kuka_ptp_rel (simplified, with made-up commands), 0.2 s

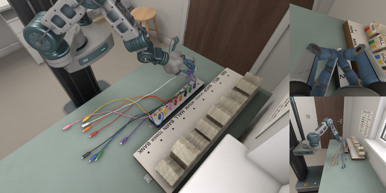R joints 43 -82 48 109 -14 -32 83, 582 299 819, 50 66 -56, 74 -66 -11, 5, tips 0 -12 153, 10 0 153, 0 12 154, -14 0 156. Torso joints 552. Camera 841 -270 1404, -43 41 -80, 74 68 -5

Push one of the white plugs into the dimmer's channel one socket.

PTP_REL {A1 -0.13, A2 0.49, A3 -0.34, A4 -0.27, A5 -0.54, A6 1.48, A7 -0.57}
GRIP(0.0)
